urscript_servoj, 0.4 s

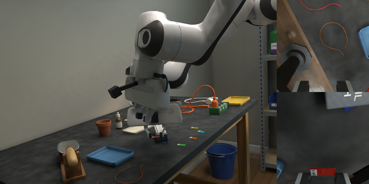R joints 22 22 6 112 13 47 82, 592 -49 64, -10 19 -98, -89 -46 0, 30. L joints 22 -5 7 130 -13 54 -85, 522 137 185, 13 15 -98, 86 -52 3, 35. Camera 151 728 361, 53 -83 -15, -85 -52 -9
servoj([0.3815, 0.3838, 0.1116, 1.9544, 0.2319, 0.8177, 1.4234]) # right
rq_move(161) # right
servoj([0.3848, -0.0927, 0.1169, 2.2635, -0.2297, 0.9434, -1.4754]) # left
rq_move(143) # left

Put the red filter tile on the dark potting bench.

servoj([0.4852, 0.4465, 0.1169, 1.9415, 0.2317, 0.7207, 1.6534]) # right
rq_move(170) # right
servoj([0.3873, -0.1375, 0.0968, 2.3571, -0.2567, 0.8473, -1.7061]) # left
